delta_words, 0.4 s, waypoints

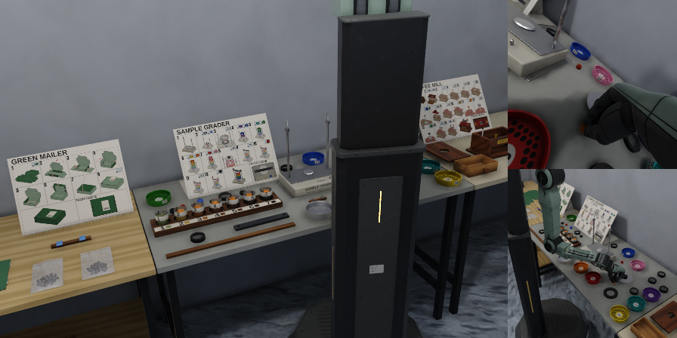R 490 936 1871, -1 100 3, -37 -3 93, 0, tips 19 46 149, 31 64 150, 9 66 151, -13 48 79. Base. Camera 957, -3 42 91, 100 6 0

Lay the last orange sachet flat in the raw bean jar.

R left 4 down 2 near 18 tipaway 0t500505498i500499499m500496498r500500497 B500500500
